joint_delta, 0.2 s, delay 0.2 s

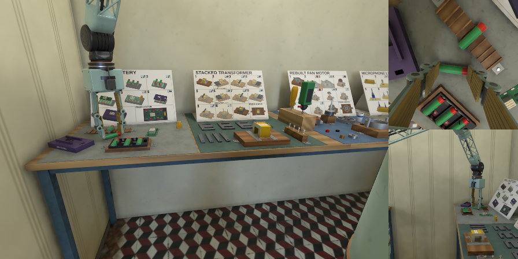R joints -42 61 84 0 36 3, 703 596 37, 0 0 -100, 62 -78 0, 64. Torso joints 226. Base. Camera -56 375 294, 93 -16 -33, -16 -99 1

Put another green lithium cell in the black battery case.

R499473516500510586494
